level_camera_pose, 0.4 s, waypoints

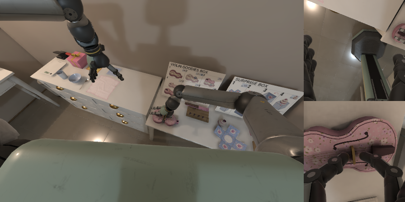R 90 736 302, -14 99 5, -94 -15 32, 16, tips 0 -18 145, 23 102 130, 0 16 147, -23 101 131. L -237 403 385, 0 100 0, 100 0 -6, 126, tips 0 76 145, 23 -74 147, 0 -74 147, -23 -74 147. Base. Camera 797, 0 86 51, 100 0 0
R523684326486599505406485532016t500500500i500500500m500500500r500500500 L441601346500600500600500494126t500500500i500500500m500500500r500500500 B500500500

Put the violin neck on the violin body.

R523680326486599505406485532029t500493500i500501499m500507500r500501500
